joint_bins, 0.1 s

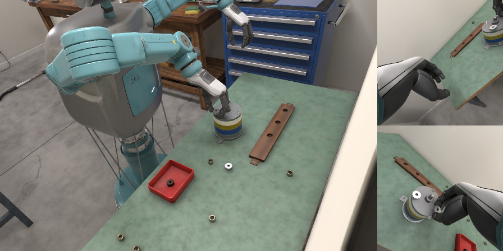R joints 132 26 -117 123 71 -77 112, 487 -109 107, 0 0 -100, 97 -25 0, 15, tips 14 32 124, 24 62 125, 7 62 125. L joints 120 66 -91 129 78 -74 52, 470 230 170, 0 0 -100, -97 25 0, 30, tips 15 -24 125, 23 -70 126, 6 -69 125. Torso joints 234. Base. Camera 722 -700 606, -38 66 -65, 91 39 -14

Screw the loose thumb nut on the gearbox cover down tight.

125 115 130 110 149 109 159 1 128 128 128 128 128 128 128 128 128 128 128 128 128 128 128 128 81 128 128 128 128 128 128 128 128 128 128 128 128 128
